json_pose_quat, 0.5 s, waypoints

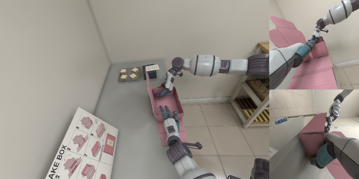R 800 -206 833, 70 35 -62, -45 89 0, 20, tips 21 39 153, 30 81 154, 6 78 155. L 633 5 796, 15 -44 -89, -61 66 -43, 35, tips 72 -128 91, 38 -177 120, 6 -189 126. Base. Camera 532 406 1549, 44 -57 -69, -87 -47 -17
{"right": {"position": [0.800, -0.206, 0.833], "rotation": [0.423, -0.209, 0.876, 0.101], "gripper": 0.020, "thumb": [0.021, 0.039, 0.153], "index": [0.030, 0.081, 0.154], "middle": [0.006, 0.078, 0.155]}, "left": {"position": [0.633, 0.005, 0.796], "rotation": [0.004, 0.337, -0.911, 0.239], "gripper": 0.035, "thumb": [0.072, -0.128, 0.091], "index": [0.038, -0.177, 0.120], "middle": [0.006, -0.189, 0.126]}, "base": [0.000, 0.000, 0.000]}

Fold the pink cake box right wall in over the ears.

{"right": {"position": [0.802, -0.205, 0.830], "rotation": [0.424, -0.227, 0.870, 0.112], "gripper": 0.016, "thumb": [0.022, 0.045, 0.152], "index": [0.030, 0.080, 0.154], "middle": [0.006, 0.078, 0.154]}, "left": {"position": [0.633, 0.005, 0.794], "rotation": [0.004, 0.337, -0.911, 0.238], "thumb": [0.072, -0.128, 0.092], "index": [0.038, -0.176, 0.120]}, "base": [0.000, 0.000, -0.001]}
